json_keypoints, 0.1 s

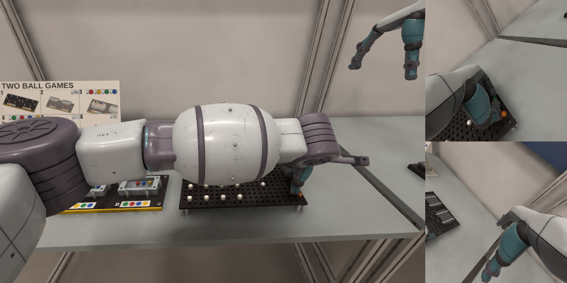R 602 -676 1138, 0 0 -100, 100 0 0, 119, tips 21 -14 152, 30 130 154, 6 130 155. L 571 -422 833, 1 -2 -100, -82 57 -2, 4, tips 24 -41 134, 27 -76 135, 8 -54 93. Base. Head -23 31. Camera 262 -35 1245, 79 -34 -52, -39 -92 0
{"right": {"points": [602.0, -675.5, 1258.1, 532.7, -675.8, 1137.9, 671.7, -675.9, 1138.2], "thumb": [21.3, -13.6, 151.9], "index": [29.9, 129.6, 153.6], "middle": [5.8, 130.3, 154.5]}, "left": {"points": [570.3, -419.5, 953.0, 561.7, -414.9, 832.8, 581.2, -428.4, 833.3], "thumb": [24.2, -40.8, 133.5], "index": [26.7, -75.9, 135.1], "middle": [8.3, -54.1, 93.1]}, "base": [0.0, 0.0, 0.000], "head": [-0.405, 0.543]}

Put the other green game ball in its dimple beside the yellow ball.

{"right": {"points": [602.4, -675.7, 1257.7, 533.0, -676.0, 1137.6, 672.0, -676.1, 1137.8], "thumb": [21.2, -13.5, 151.9]}, "left": {"points": [570.4, -419.6, 951.9, 563.2, -415.9, 831.7, 579.7, -427.3, 832.1], "thumb": [24.2, -45.8, 133.5], "index": [26.7, -70.9, 135.2], "middle": [8.3, -54.2, 93.2]}, "base": [-0.1, 0.0, 0.000]}
